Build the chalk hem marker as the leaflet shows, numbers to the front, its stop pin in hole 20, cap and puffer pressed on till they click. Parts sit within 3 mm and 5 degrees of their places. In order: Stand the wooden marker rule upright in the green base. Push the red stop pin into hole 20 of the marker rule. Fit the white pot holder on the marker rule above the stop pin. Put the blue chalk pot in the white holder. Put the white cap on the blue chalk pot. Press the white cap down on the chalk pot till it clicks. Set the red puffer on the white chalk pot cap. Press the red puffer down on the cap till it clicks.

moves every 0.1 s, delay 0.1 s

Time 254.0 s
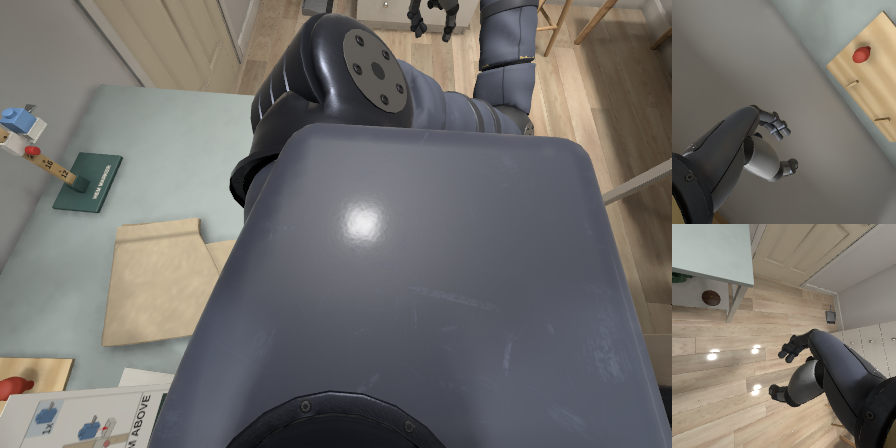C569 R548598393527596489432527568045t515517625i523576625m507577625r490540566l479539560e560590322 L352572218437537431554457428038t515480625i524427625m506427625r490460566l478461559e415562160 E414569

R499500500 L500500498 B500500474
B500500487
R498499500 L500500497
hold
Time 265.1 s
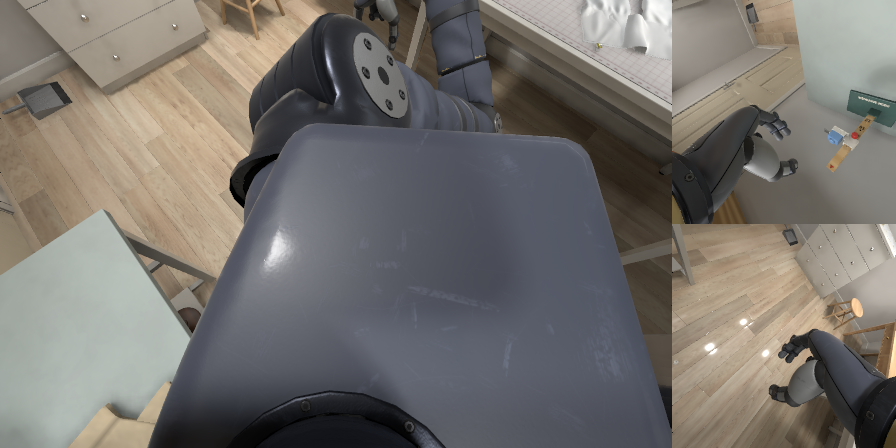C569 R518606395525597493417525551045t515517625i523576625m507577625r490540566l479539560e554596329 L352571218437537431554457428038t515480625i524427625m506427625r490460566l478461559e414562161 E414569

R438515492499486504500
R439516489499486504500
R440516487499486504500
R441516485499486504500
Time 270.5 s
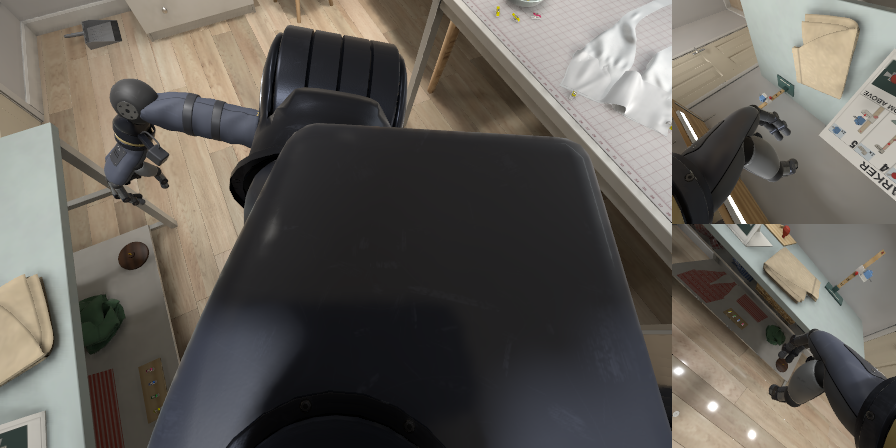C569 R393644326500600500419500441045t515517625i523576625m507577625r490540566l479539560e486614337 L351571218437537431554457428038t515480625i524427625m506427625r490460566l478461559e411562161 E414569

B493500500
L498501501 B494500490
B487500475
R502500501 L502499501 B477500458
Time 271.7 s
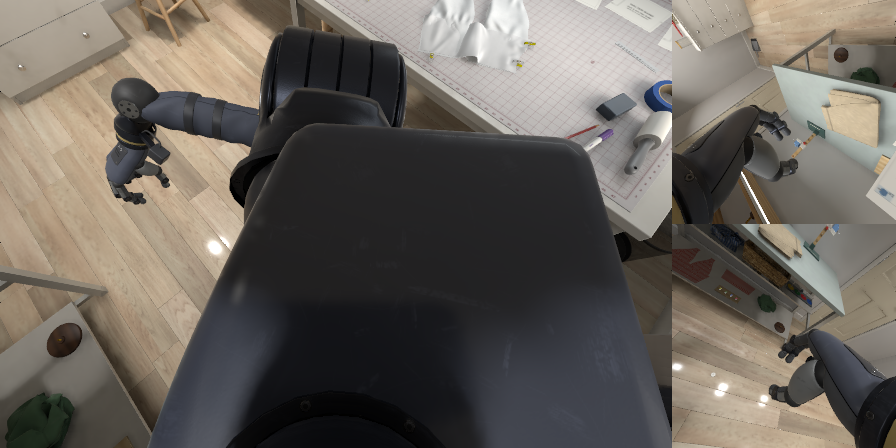C569 R394645326500600500419500441045t515517625i523576625m507577625r490540566l479539560e485614337 L352571218437537431554457428038t515480625i524427625m506427625r490460566l478461559e413562160 E414569

R497501498500500500500 L497502497
R496501497 L496503495
hold
hold
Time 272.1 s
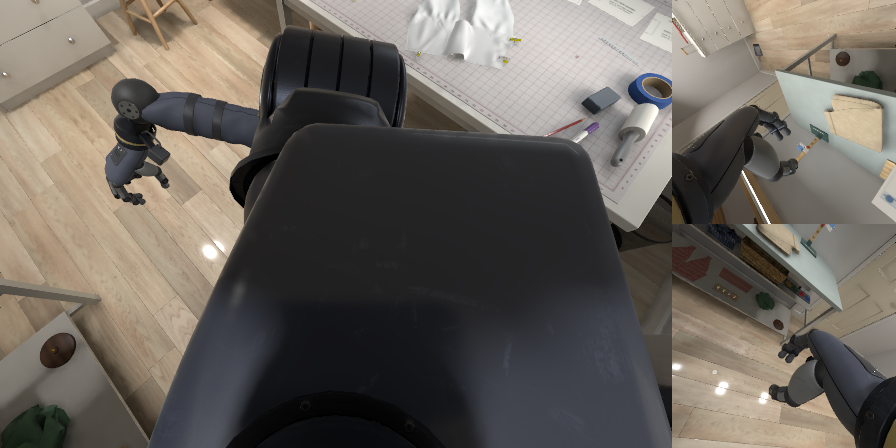C569 R394645326500600500419500441045t515517625i523576625m507577625r490540566l479539560e489614338 L352572218438537431554457428038t515480625i524427625m506427625r490460566l478461559e414562161 E414569

hold
L501499501
hold
hold
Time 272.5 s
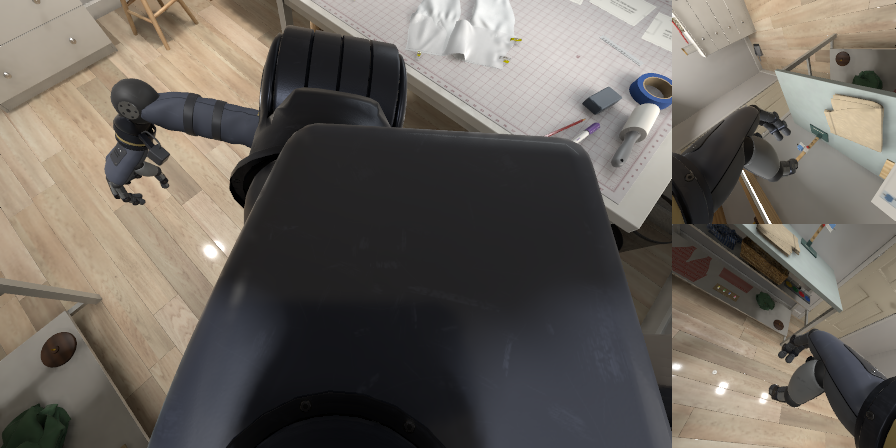C569 R394645326500600500419500441045t515517625i523576625m507577625r490540566l479539560e488614337 L352571218437537431554457428038t515480625i524427625m506427625r490460566l478461559e414562161 E414569

hold
hold
E508498
E528492
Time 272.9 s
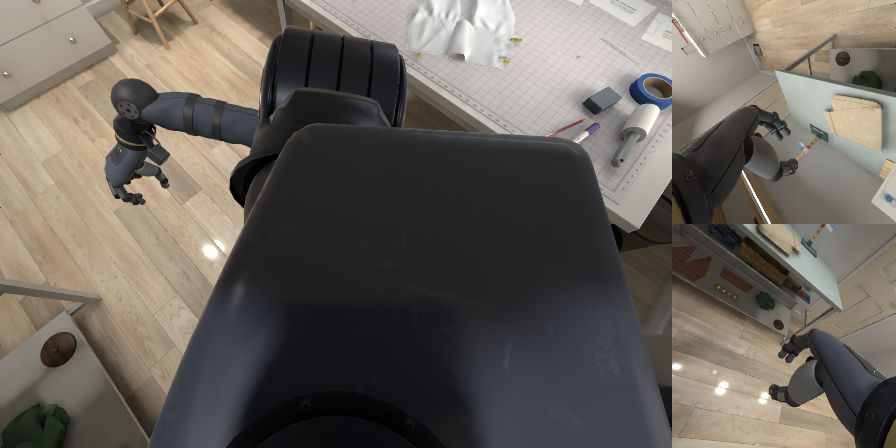C569 R394645326500600500419500441045t515517625i523576625m507577625r490540566l479539560e488614337 L352571218437537431554457428038t515480625i524427625m506427625r490460566l478461559e413562161 E414569

E559484
E591475
E620467
E640462
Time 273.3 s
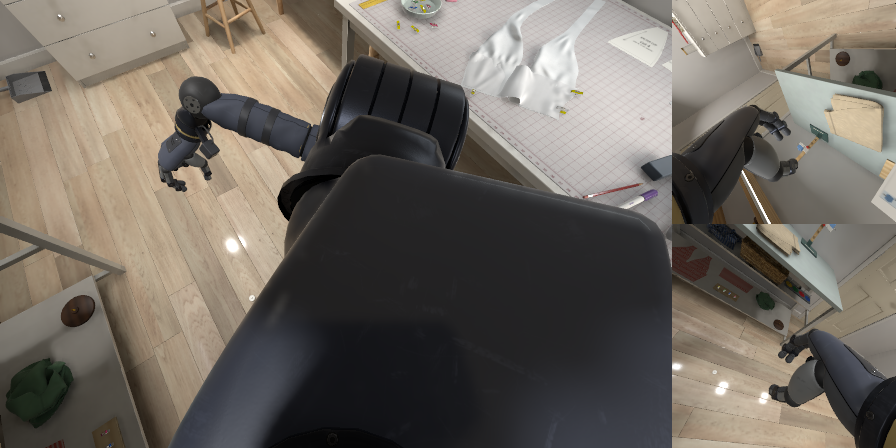C563 R429646354500600500404500470045t515517625i523576625m507577625r490540566l479539560e522615334 L354573266418537455527457414038t515480625i524427625m506427625r490460566l478461559e394564192 E433564

E651459
E651460
E640462
E619468
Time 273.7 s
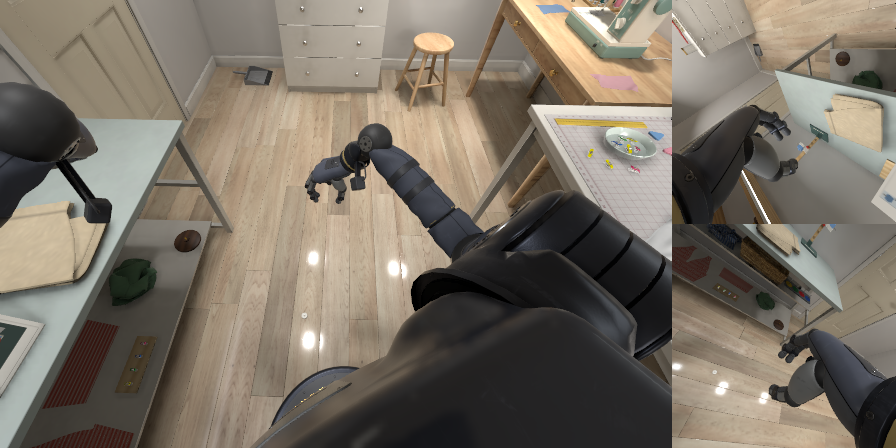C555 R504649371500600500404500526045t515517625i523576625m507577625r490540566l479539560e572618305 L394575337407537506477457413038t515480625i524427625m506427625r490460566l478461559e388566253 E466555

E590476
E555485
hold
hold
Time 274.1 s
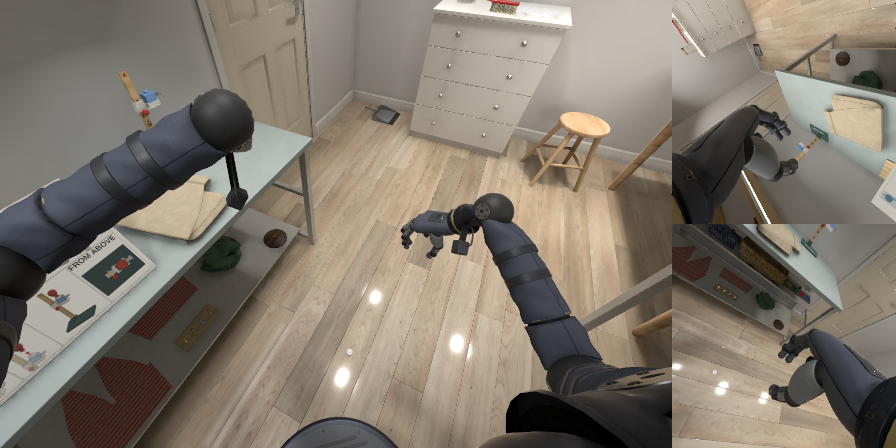C549 R557651358500600500420500561045t515517625i523576625m507577625r490540566l479539560e594620271 L441577368416537541446457428038t515480625i524427625m506427625r490460566l478461559e404568292 E488549

hold
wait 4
R500501500 L500501500
R500504500e500504500 L500504500e500504500
R500508500e500509500 L500508500e500508500
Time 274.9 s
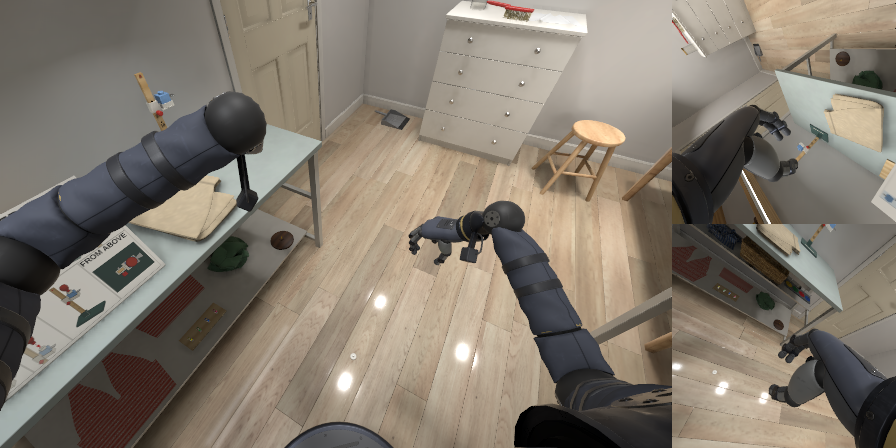C549 R558651357500600500421500561045t515517625i523576625m507577625r490540566l479539560e595620270 L443578368417537542445457428038t515480625i524427625m506427625r490460566l478461559e405569293 E488549

R500511500e500512500 L500511500e500512500
R500513500e500514500 L500514500e500514500
R500517500e500517500 L500517500e500517500
R500520500e500520500 L500520499e500520500
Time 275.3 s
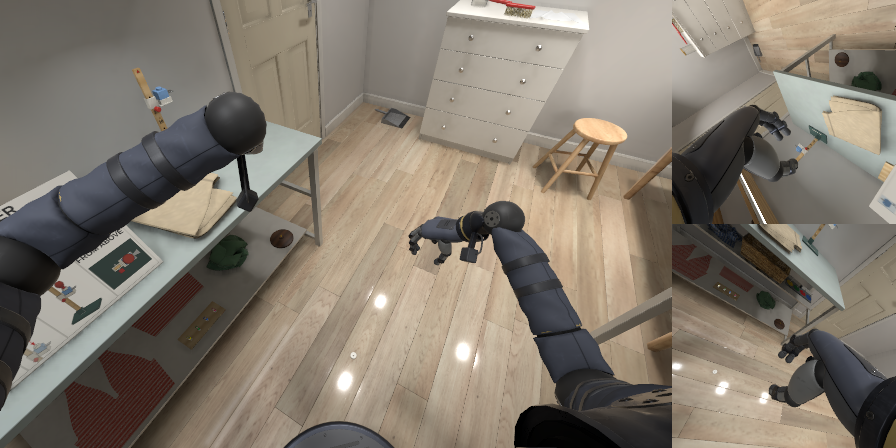C549 R558651357500600500421500561045t515517625i523576625m507577625r490540566l479539560e595620270 L443578369417537541445457428038t515480625i524427625m506427625r490460566l478461559e405569293 E488549

R500523500e500521499 L500522500e500522500
R500525500e499522499 L500525500e500523499
R500524499e499521499 L500524500e500523499
R500520500e500520500 L499521500e500521500
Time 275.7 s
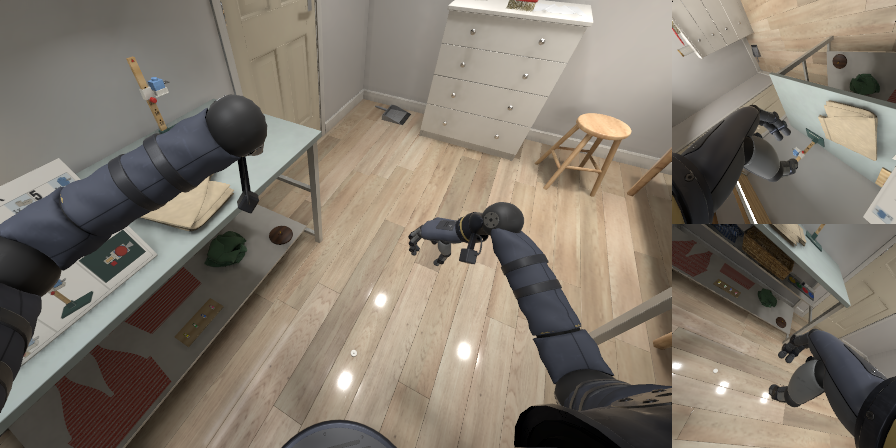C549 R558652357500600500421500561045t515517625i523576625m507577625r490540566l479539560e594620270 L443579369417537541445457428038t515480625i524427625m506427625r490460566l478461559e405569293 E488549

R500520500e500520500 L500520500e500520500
R500521500e500520500 L500520499e500520500
R500519500e500520500 L500519499e500519500
R500519500e501520500 L500519500e500519500
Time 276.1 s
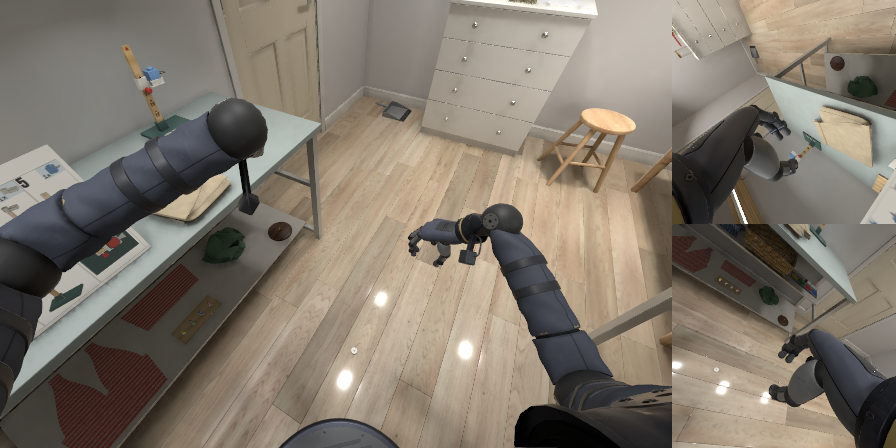C549 R558653357500600500421500561045t515517625i523576625m507577625r490540566l479539560e594620270 L443580368417537542445457428038t515480625i524427625m506427625r490460566l478461559e405570293 E488549

R500520500e501521500 L500520500e500520500
R500522500e500522500 L500522500e500522500
R500522500e500522500 L500522500e500522500
R500521500e500521500 L500521500e500522500
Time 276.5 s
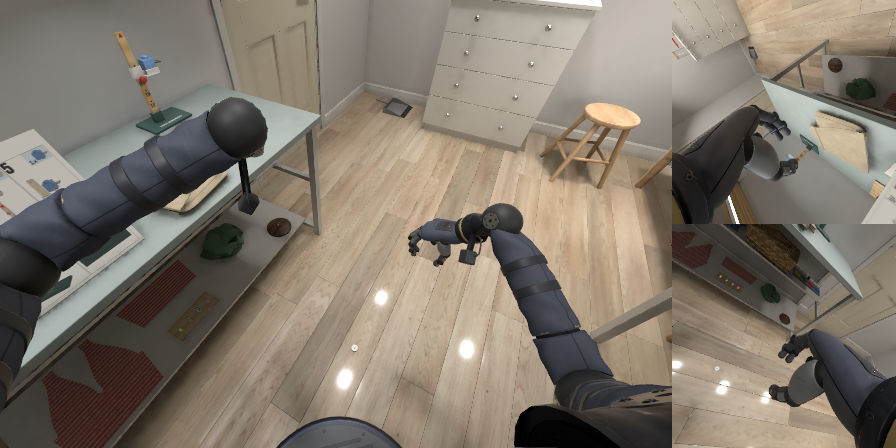C549 R558653357500600500421500561045t515517625i523576625m507577625r490540566l479539560e594620270 L443579368417537542445457428038t515480625i524427625m506427625r490460566l478461559e405569293 E488549

R500519500e500520500 L500519500e500520500
R500519500e500520500 L500519500e500520500
R500521500e500521500 L500521500e500521500
R500521500e500521500 L500521500e500521500
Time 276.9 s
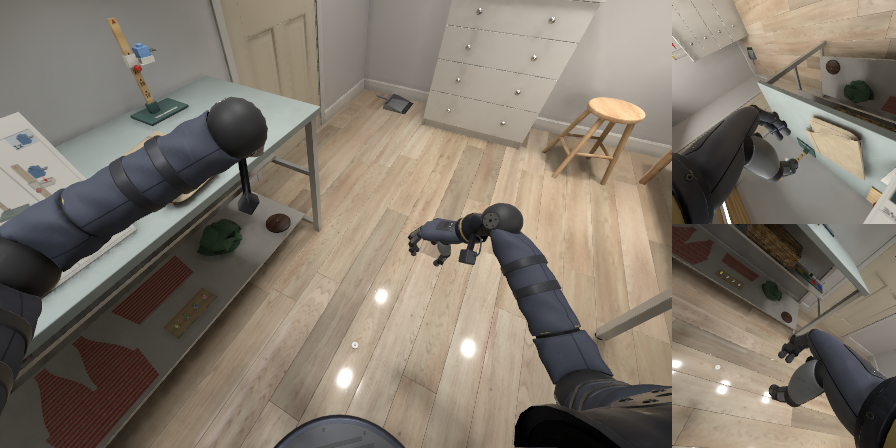C549 R558652358500600500421500561045t515517625i523576625m507577625r490540566l479539560e594620270 L443579369417537542445457428038t515480625i524427625m506427625r490460566l478461559e405569293 E488549

R500520499e500521500 L500520500e500520500
R500519499e500521500 L500519499e500520500
R500521500e500521500 L500522499e500522500
R500521500e500521500 L500522500e500521500
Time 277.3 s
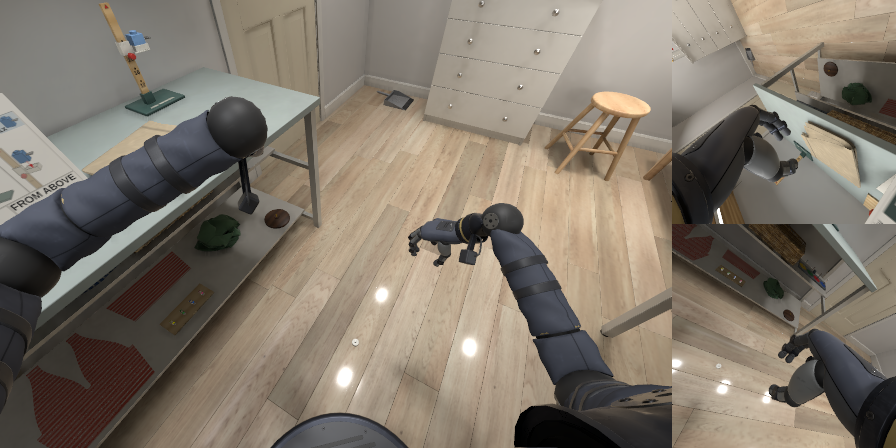C549 R558652357500600500421500561045t515517625i523576625m507577625r490540566l479539560e594620270 L443579368417537541445457428038t515480625i524427625m506427625r490460566l478461559e405569293 E488549

R500521500e500521500 L499521500e500521500
R500521500e500521500 L499520500e500521500
R500521500e500521500 L500520500e500521500
R500521500e500521500 L500521500e500521500
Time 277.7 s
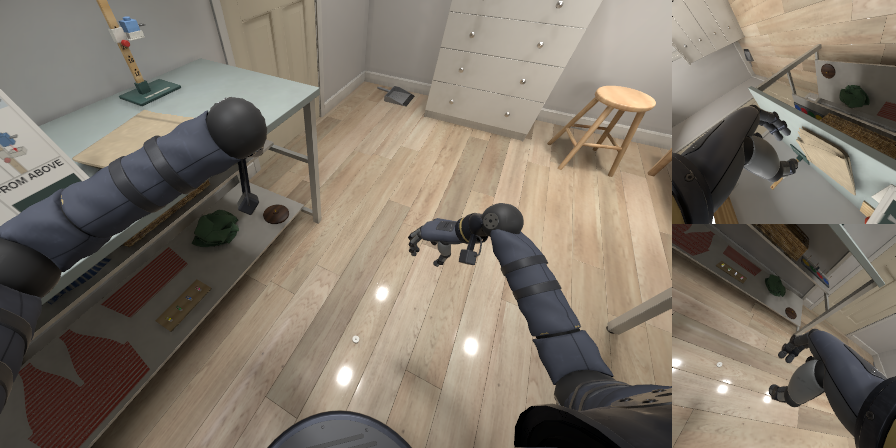C549 R558653357500600500421500561045t515517625i523576625m507577625r490540566l479539560e594620270 L442579368417537541445457428038t515480625i524427625m506427625r490460566l478461559e405569293 E488549

R500520500e500521500 L500521500e500521500
R500521500e500521500 L500521500e500521500
R500521500e500521500 L500521500e500521500
R500521500e500521500 L500521500e500521500
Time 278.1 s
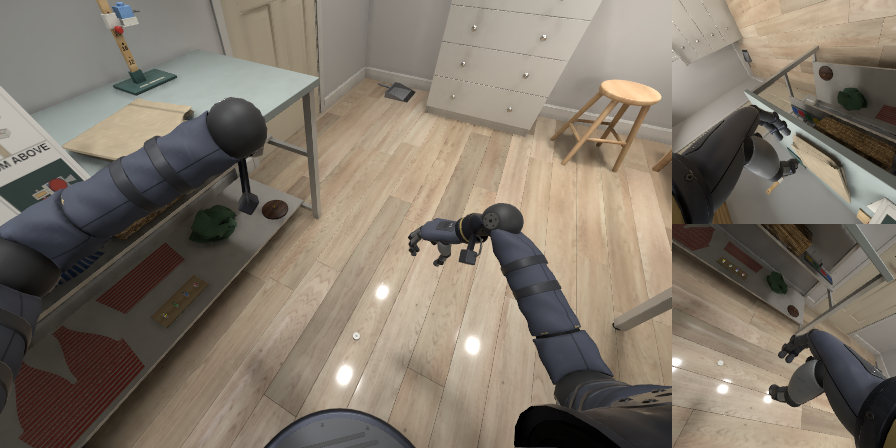C549 R558653357500600500421500561045t515517625i523576625m507577625r490540566l479539560e594620270 L443579369417537541445457428038t515480625i524427625m506427625r490460566l478461559e405569293 E488549

R500521500e500521500 L500521500e500521500
R500520500e500521500 L500520499e500521500
R499521500e500521500 L500521499e500521500
R500520500e500521500 L500520500e500520500
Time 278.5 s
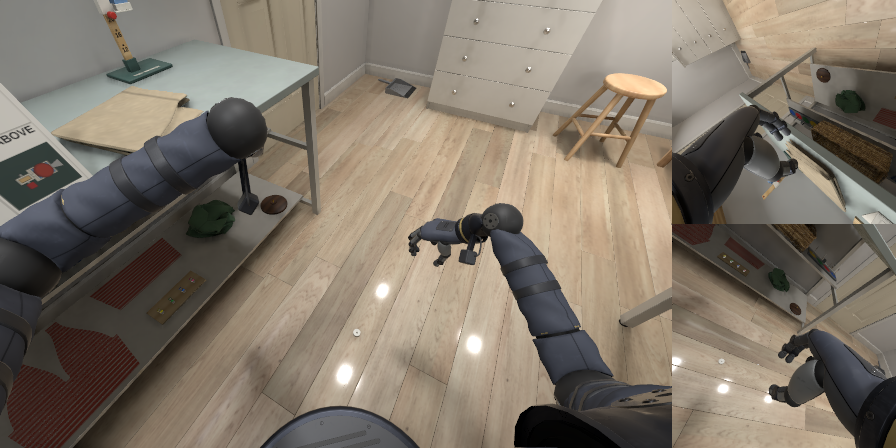C549 R558653357500600500421500561045t515517625i523576625m507577625r490540566l479539560e594620270 L443579368417537542445457428038t515480625i524427625m506427625r490460566l478461559e405569293 E488549

R500521500e500521500 L500521500e500521500
R500521500e500521500 L500521500e500521500
R500520500e500521500 L500521500e500521500
R500520500e500521500 L500520500e500520500
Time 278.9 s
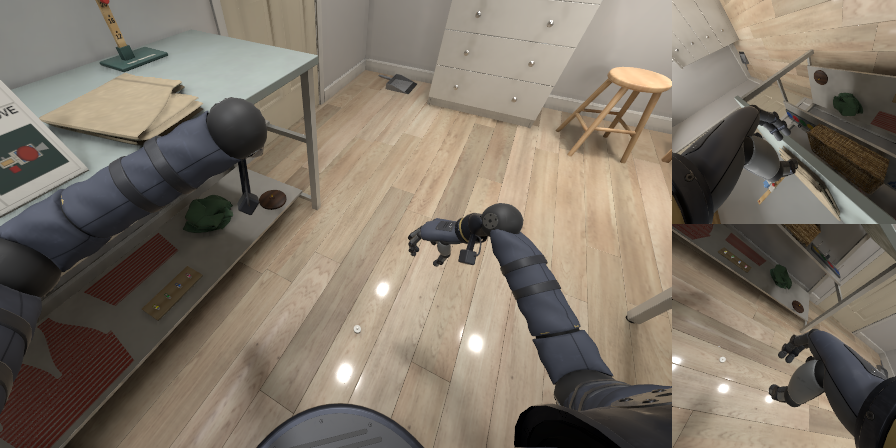C549 R558653358500600500421500561045t515517625i523576625m507577625r490540566l479539560e594621270 L443579368417537542445457428038t515480625i524427625m506427625r490460566l478461559e405570293 E488549

R500519500e501521500 L500519500e500520500
R500518499e501521500 L500518500e500520501
R500515500e501520501 L500515500e501518501
R500512500e501515501 L500512500e500514501
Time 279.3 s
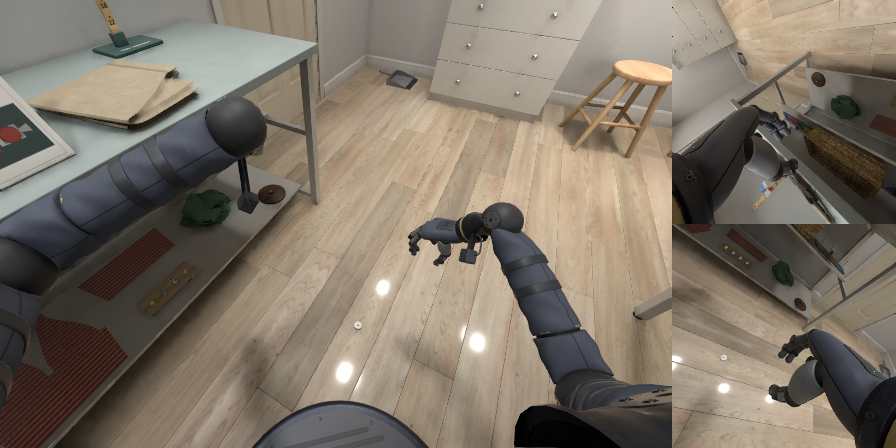C549 R558652357500600500421500562045t515517625i523576625m507577625r490540566l479539560e595620270 L443578368417537542445457428038t515480625i524427625m506427625r490460566l478461559e405569293 E488549

R500508500e500509500 L500508500e500509500
R500505500e500505500 L500505500e500505500
hold
hold
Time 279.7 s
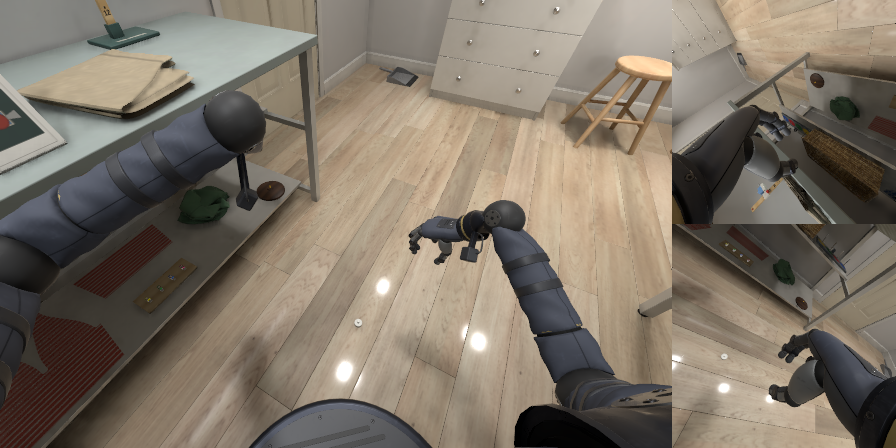C549 R558650358500600500421500561045t515517625i523576625m507577625r490540566l479539560e595620270 L443577369417537541445457428038t515480625i524427625m506427625r490460566l478461559e405568294 E488549

hold
hold
hold
R500503499 L500502499
R500507499e500506499 L500507499e500507500
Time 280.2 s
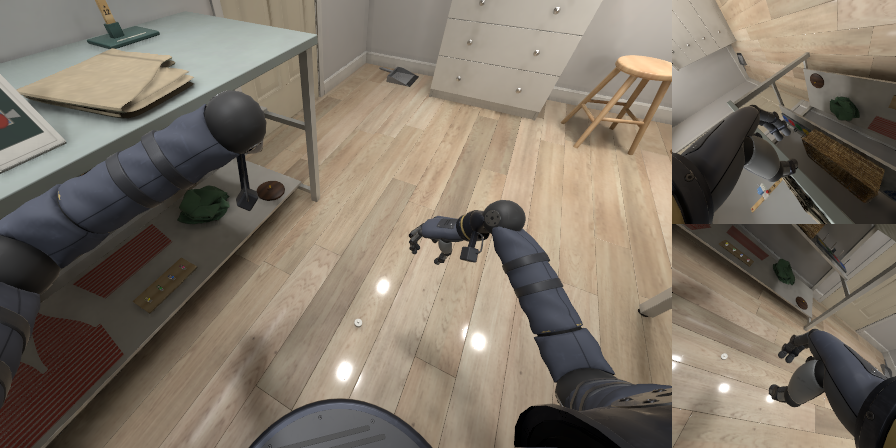C549 R558651358500600500421500561045t515517625i523576625m507577625r490540566l479539560e595620270 L443577369417537542445457428038t515480625i524427625m506427625r490460566l478461559e405568293 E488549

R500512500e500513500 L500513500e500513500
R499518500e500519501 L500519501e500519500
R500523500e499522500 L500522500e500522500
R500527500e499523499 L500527499e500525499
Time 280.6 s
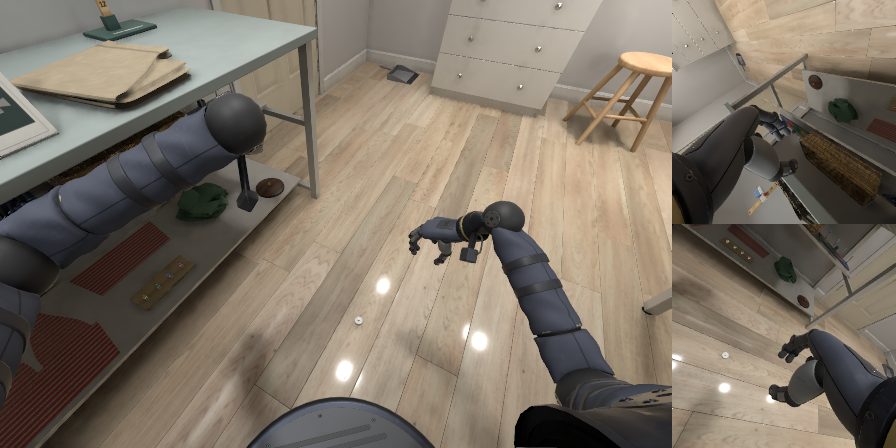C549 R558651357500600500421500561045t515517625i523576625m507577625r490540566l479539560e595619270 L443578369417537541445457428038t515480625i524427625m506427625r490460566l478461559e405567293 E488549

R500526500e499522499 L500526500e500524499
R500523500e500521499 L500523500e500522500
R500521500e500521500 L500520500e500521500
R500521500e500521500 L500521500e500521500
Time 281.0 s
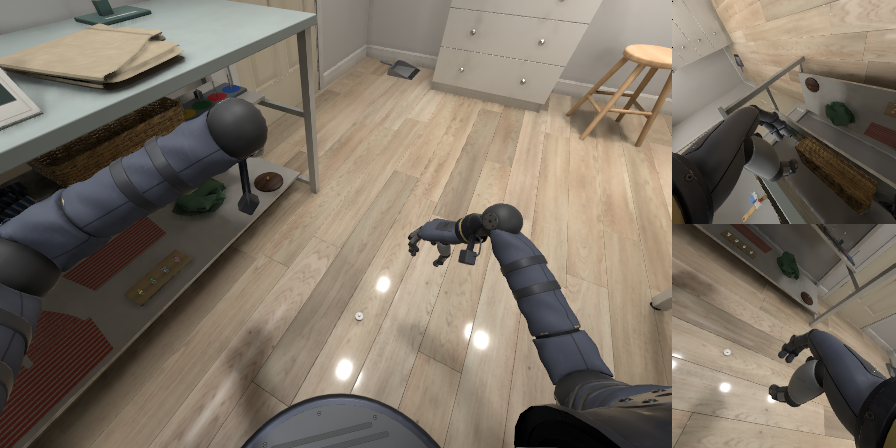C549 R558653357500600500421500561045t515517625i523576625m507577625r490540566l479539560e594619270 L443579368417537542445457428038t515480625i524427625m506427625r490460566l478461559e405568293 E488549

R500519500e500521500 L500520500e500520500
R500519500e500521500 L500520500e500520500
R500520500e500521500 L500520500e500521500
R500522500e500521500 L500521500e500522500
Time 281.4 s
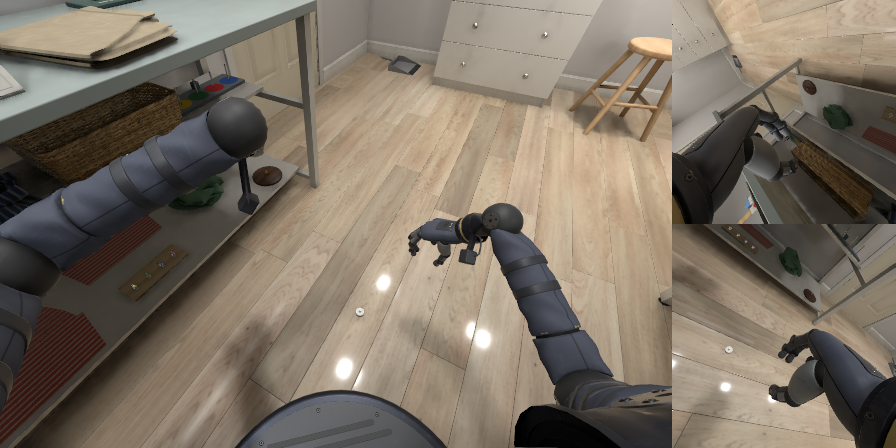C549 R558652357500600500421500561045t515517625i523576625m507577625r490540566l479539560e594619270 L443579369417537542445457428038t515480625i524427625m506427625r490460566l478461559e405568293 E488549

R500521500e500521500 L500520500e500521500
R500520500e500521500 L500520500e500520500
R500520500e500520500 L500520499e500520500
R500520500e500520500 L500521499e500520500
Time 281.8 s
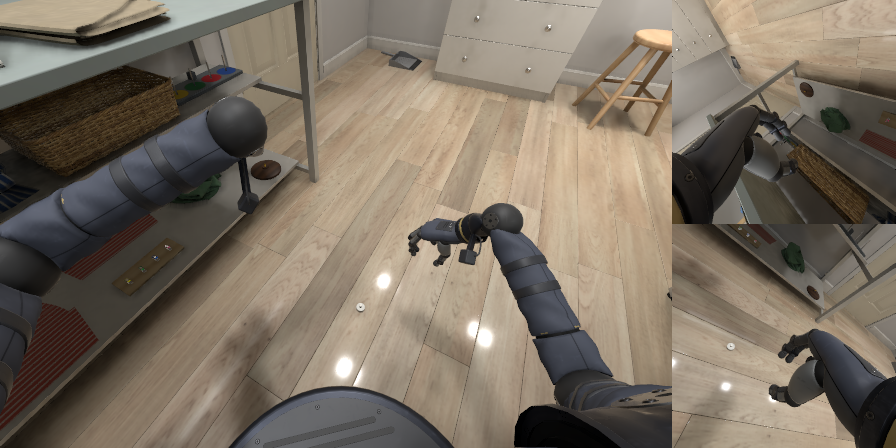C549 R558652357500600500421500561045t515517625i523576625m507577625r490540566l479539560e594619270 L443579369417537542445457428038t515480625i524427625m506427625r490460566l478461559e405568293 E488549

R500518500e501520500 L500519500e500520500
R500514500e502520501 L500514500e500518501
R500508500e501513501 L500508500e500511501
R500503500
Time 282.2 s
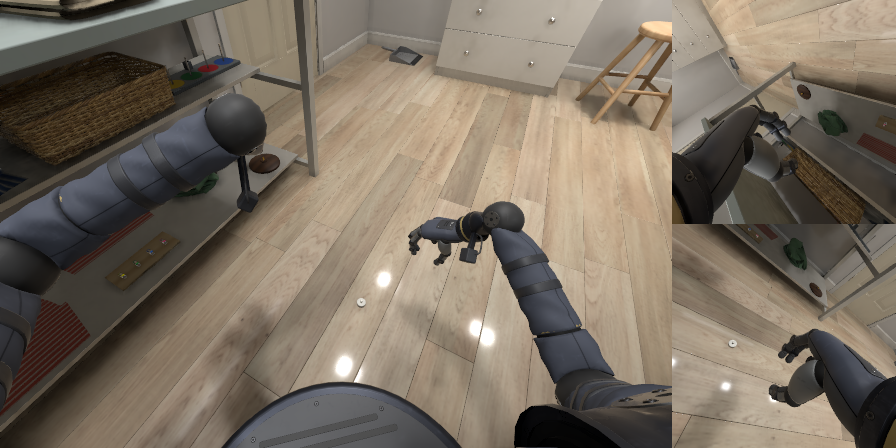C549 R558651357500600500421500561045t515517625i523576625m507577625r490540566l479539560e595620270 L443577368417537541445457428038t515480625i524427625m506427625r490460566l478461559e405568293 E488549

hold
hold
hold
hold
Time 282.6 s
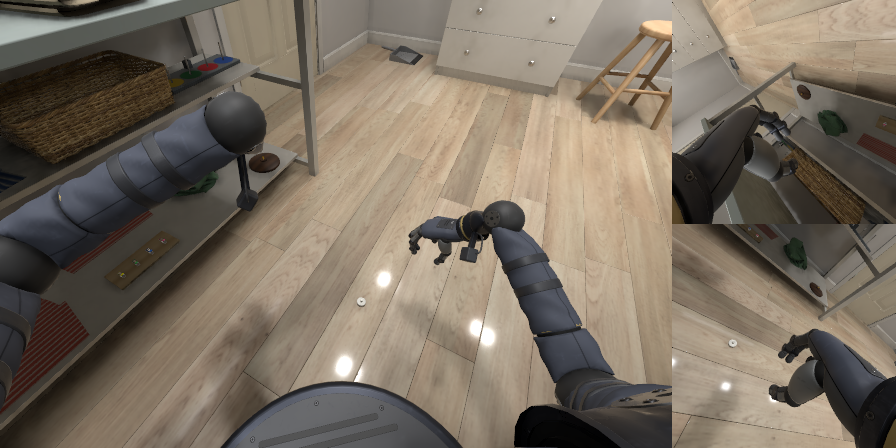C549 R558651357500600500421500561045t515517625i523576625m507577625r490540566l479539560e595620270 L443577368417537541445457428038t515480625i524427625m506427625r490460566l478461559e405568293 E488549

R494507499
R486514499
R476524499
R468532499
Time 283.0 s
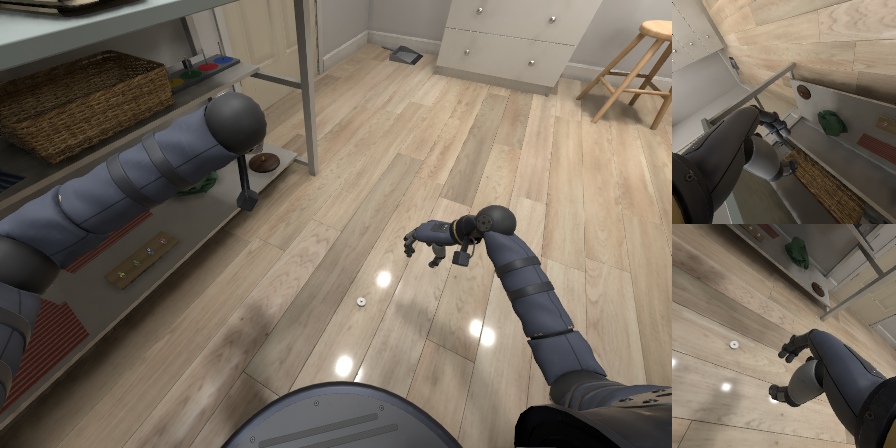C549 R554655357500600500421500562045t515517625i523576625m507577625r490540566l479539560e593621270 L443578368417537542445457428038t515480625i524427625m506427625r490460566l478461559e405568293 E488549

R463537498
R462538498
R462538498
R464538498
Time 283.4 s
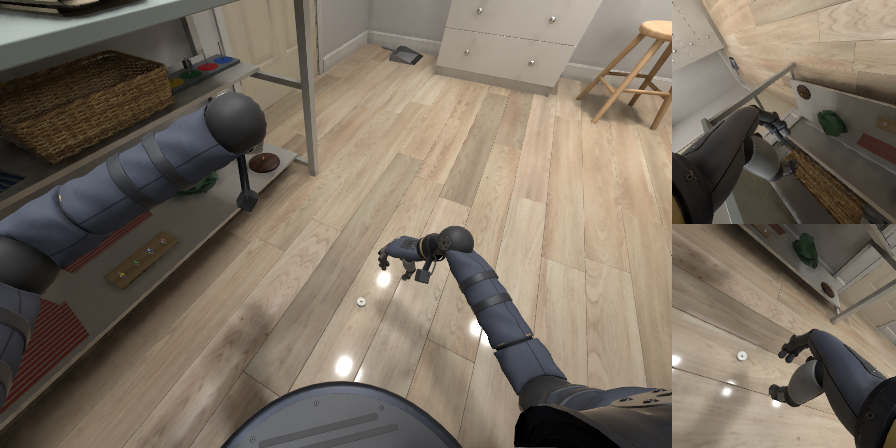C549 R538671356500600500421500561045t515517625i523576625m507577625r490540566l479539560e583626269 L443578368417537541445457428038t515480625i524427625m506427625r490460566l478461559e405568293 E488549

R468537498
R473536499
R478535499
R482533499
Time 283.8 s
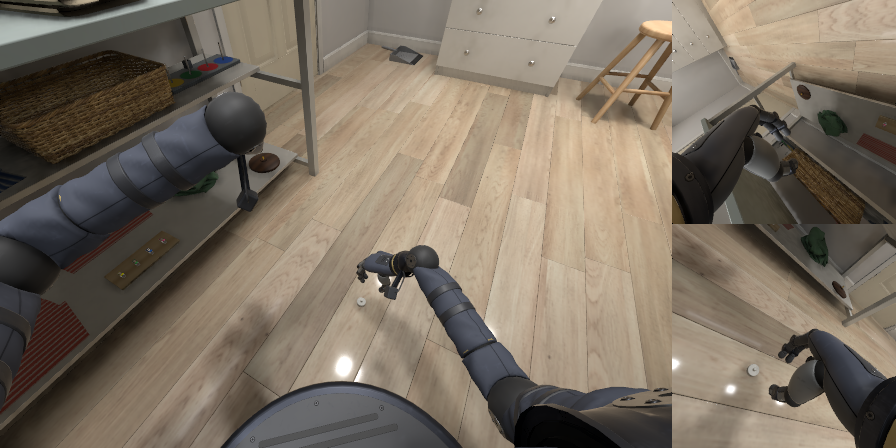C549 R525687356500600500421500561045t515517625i523576625m507577625r490540566l479539560e572629269 L443578368417537541445457428038t515480625i524427625m506427625r490460566l478461559e405568293 E488549

R487529499
R492524499e495499506
R496517499e502498506
R500510500e505498505
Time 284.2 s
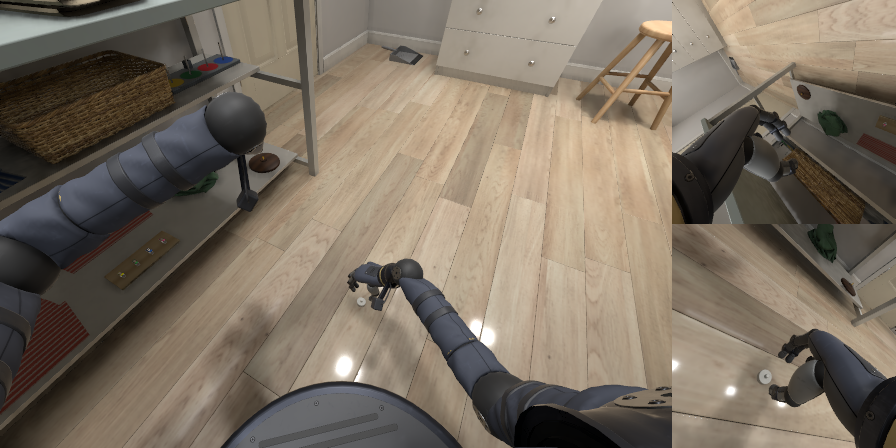C549 R520699355500600500421500561045t515517625i523576625m507577625r490540566l479539560e567630271 L443578368417537542445457428038t515480625i524427625m506427625r490460566l478461559e405569293 E488549

hold
R501501500
hold
hold
R500502501
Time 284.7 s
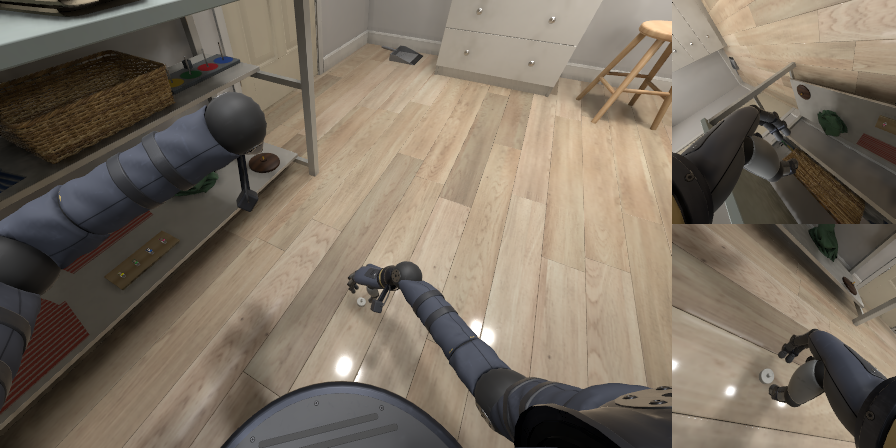C549 R520701355500600500421500561045t515517625i523576625m507577625r490540566l479539560e568629272 L443578368417537541445457428038t515480625i524427625m506427625r490460566l478461559e405568293 E488549

R500505501
R499509501
R499514500
R499518500
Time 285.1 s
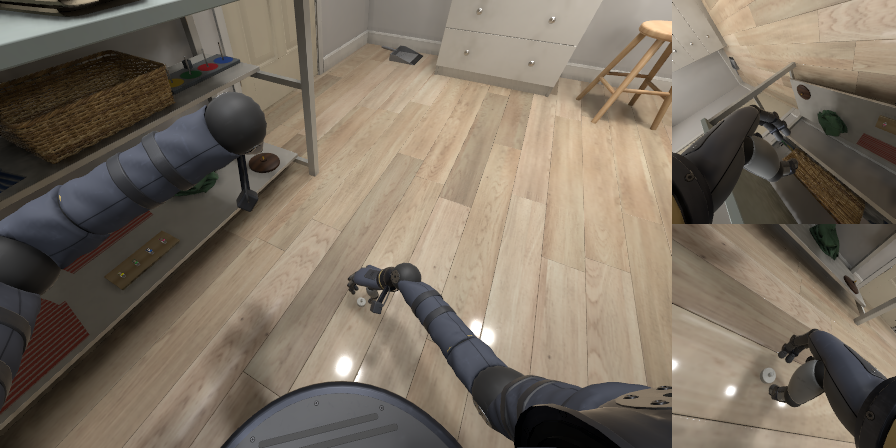C549 R520704355500600500421500561045t515517625i523576625m507577625r490540566l479539560e567629273 L443578368417537541445457428038t515480625i524427625m506427625r490460566l478461559e405568293 E488549

R500520500e497497510
R500518501e500496512
R501515500500500500500e499497509
R500510500
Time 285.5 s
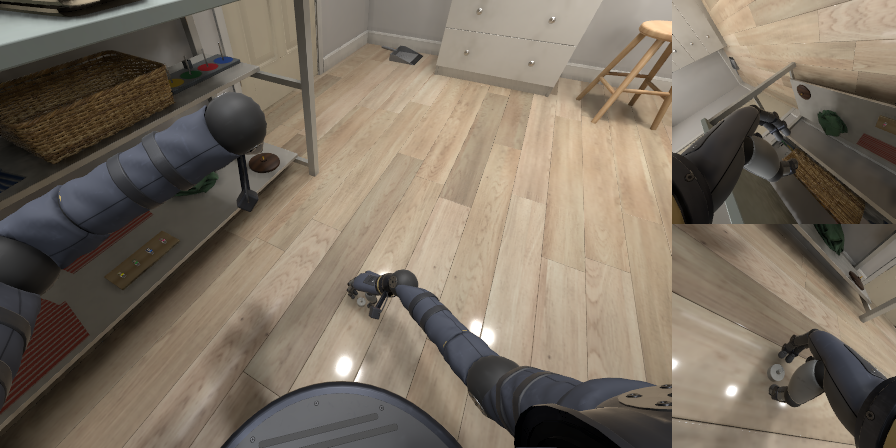C549 R520712355500600500421500561045t515517625i523576625m507577625r490540566l479539560e565628277 L443578368417537542445457428038t515480625i524427625m506427625r490460566l478461559e405568293 E488549

R500505500
hold
R500500500
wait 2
Rt500510500i500492500m500492500
Rt500513500i500488500m500488500
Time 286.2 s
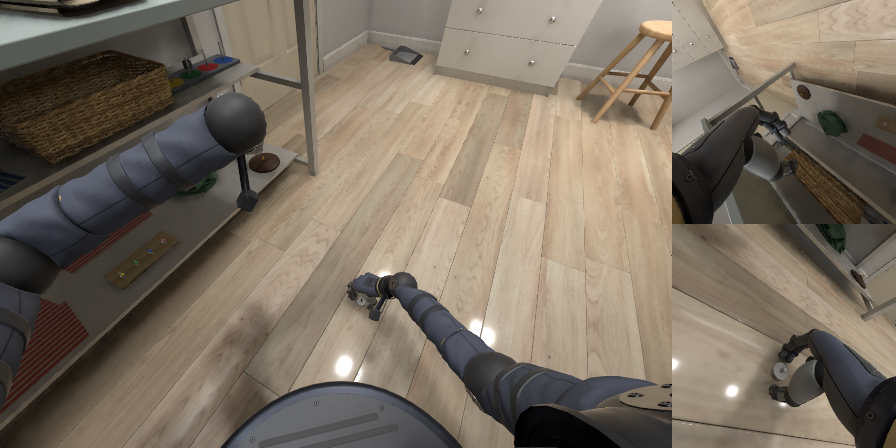C549 R520714355500600500421500561045t515517625i523576625m507577625r490540566l479539560e564627278 L443578368417537541445457428038t515480625i524427625m506427625r490460566l478461559e405568293 E488549

Rt500513500i500488500m500488500
Rt500504499i500498500m500498500
Rt501515495i499495498m499495497r500500498l500500498
Rt503527490i498489496m499490495r500500497l501500497
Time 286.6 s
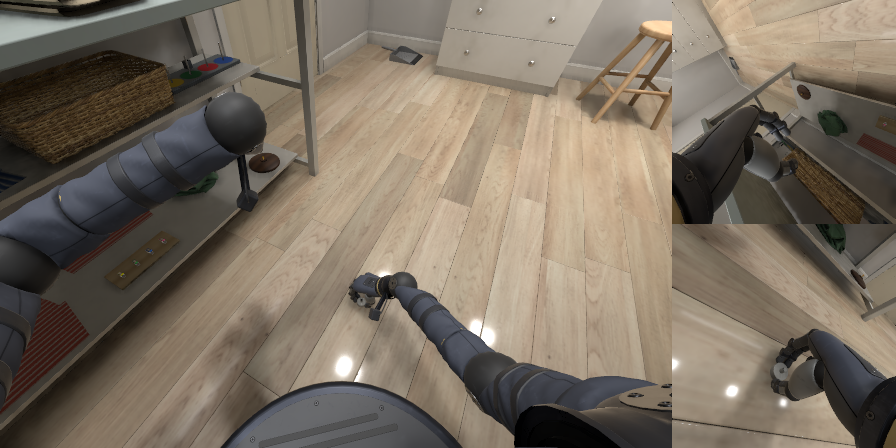C549 R520714355500600500421500561025t515527625i524566626m507566626r490540566l479539560e565627278 L443578368417537542445457428038t515480625i524427625m506427625r490460566l478461559e405568293 E488549

Rt503532487i498484494m499485493
Rt503529488r500500497l501501497
R499499500t503529488i498483495m500485494r500500497
R500497500l500500498
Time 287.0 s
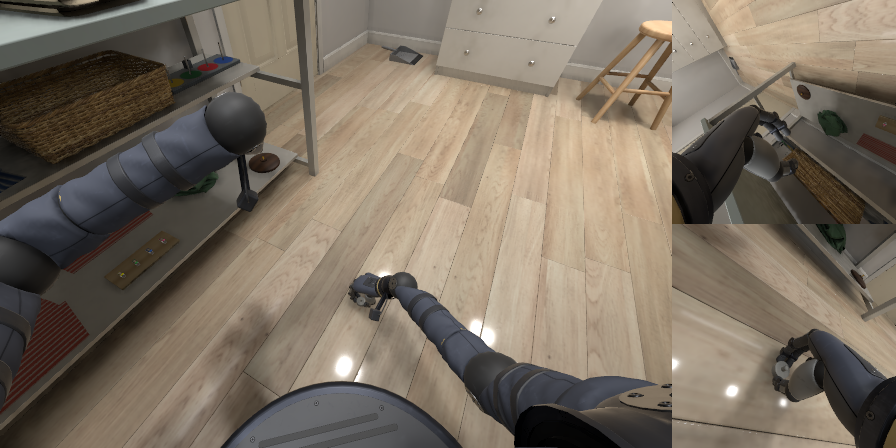C549 R520714355500600500421500561020t515531623i524566625m505566624r490540563l479539557e565627278 L443578368417537541445457428038t515480625i524427625m506427625r490460566l478461559e405568293 E488549

R500493500r500500497l500500498
R501487500
R500483500r500501497l500501498
R500480500
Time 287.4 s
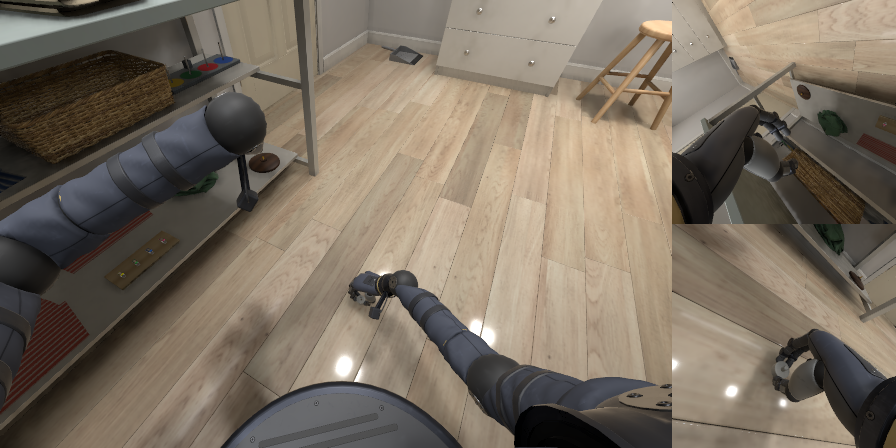C549 R520710355500600500421500561020t515531624i524565625m506566624r490540559l479540554e566628277 L443578368417537541445457428038t515480625i524427625m506427625r490460566l478461559e405568293 E488549

R500482500
R500487500r499501498l500501498
R500492500
hold
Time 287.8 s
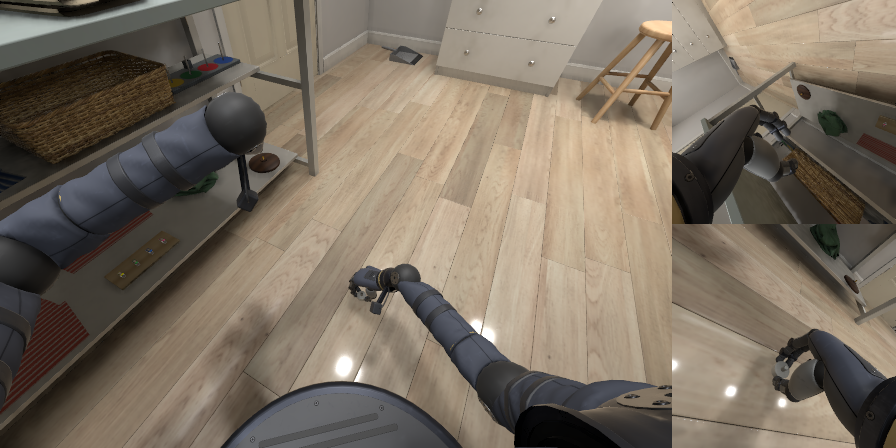C549 R520703355500600500421500561020t515531624i524565625m506566624r490541557l478541552e569628274 L443578368417537541445457428038t515480625i524427625m506427625r490460566l478461559e405568293 E488549

Ri497484494r500502499
hold
hold
hold
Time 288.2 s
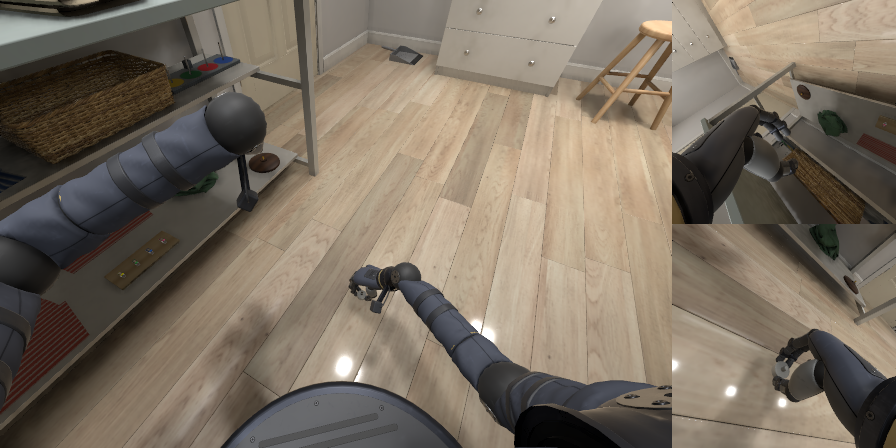C549 R520702355500600500421500561020t515531624i524565625m506566624r490543556l478541551e570628274 L443578368417537541445457428038t515480625i524427625m506427625r490460566l478461559e405568293 E488549

hold
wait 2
R502494501
R506487501500501500500
R514476501499503500500
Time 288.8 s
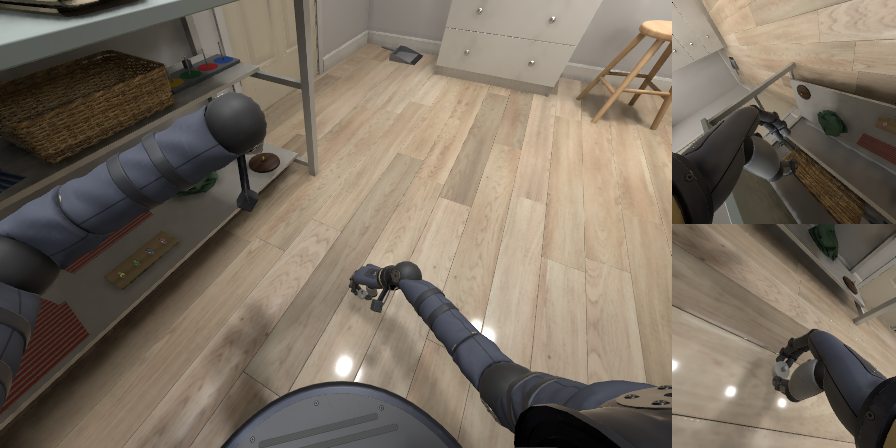C549 R521701356500600500421500562020t515531624i524565625m506565624r490543556l478541551e570628274 L443578368417537541445457428038t515480625i524427625m506427625r490460566l478461559e405568293 E488549

R521467501499504500500
R529460502499506500500
R535457502499507500500
R541456501499508500500
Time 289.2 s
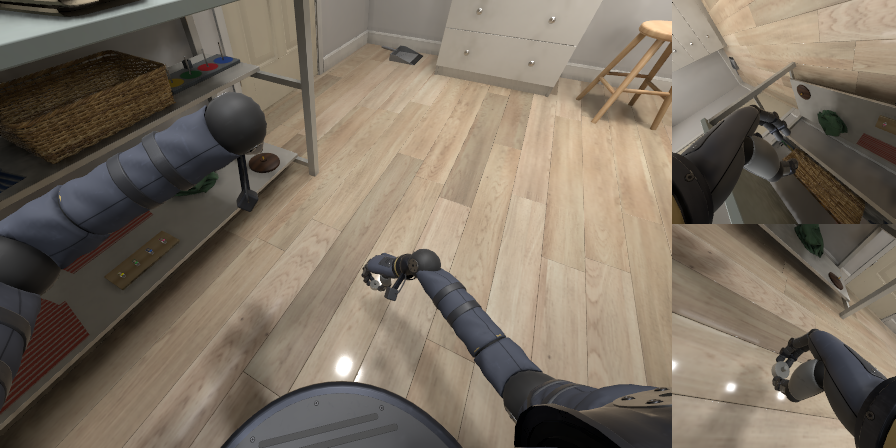C549 R531686356500600499426501567020t515531624i524565625m506565624r490543556l478541551e578627271 L443578368417537541445457428038t515480625i524427625m506427625r490460566l478461559e405568293 E488549

R544458499498508500500
R546460497498508500500
R547461496498508500500e533486491
R548463494498509500500e533484489
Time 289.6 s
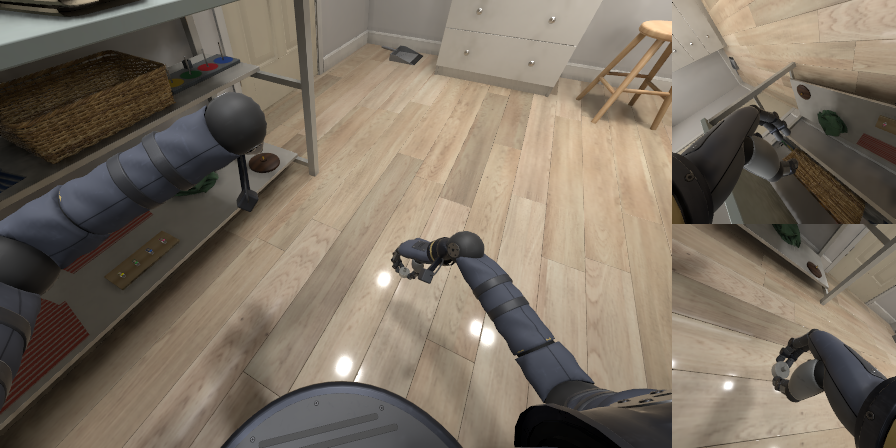C549 R553665356500600497436502577020t515531624i524565625m506565624r490543556l478541551e595621265 L443578368417537541445457428038t515480625i524427625m506427625r490460566l478461559e405568293 E488549

R549465493498509500500
R550467490498509500500
R550468488498509500500
R550469486499510500500
